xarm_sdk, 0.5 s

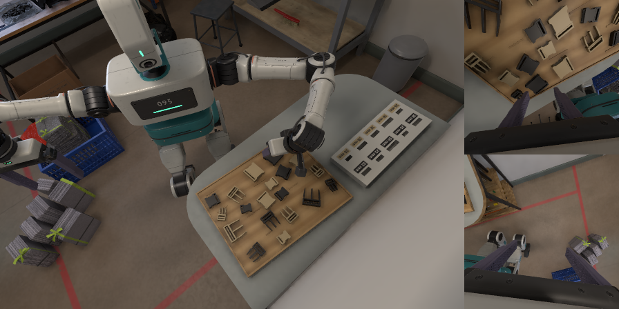R 330 -350 232, 0 0 -100, 0 -100 0, 128. L 344 322 83, -41 -15 -90, 3 -99 16, 65. Base. Camera 746 157 833, -50 2 -87, 23 97 -11
right.set_servo_cartesian([330.1, -350.0, 232.1, -180.0, 0.1, 0.0])
right.set_gripper_position(850)
left.set_servo_cartesian([344.4, 322.5, 82.6, 170.1, 24.4, -2.5])
left.set_gripper_position(430)
base.move(0.0, 0.0, 0.0)

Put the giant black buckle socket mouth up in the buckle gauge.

right.set_servo_cartesian([330.0, -350.0, 231.8, -180.0, 0.0, 0.0])
left.set_servo_cartesian([344.6, 332.9, 82.4, 179.7, 26.2, 5.6])
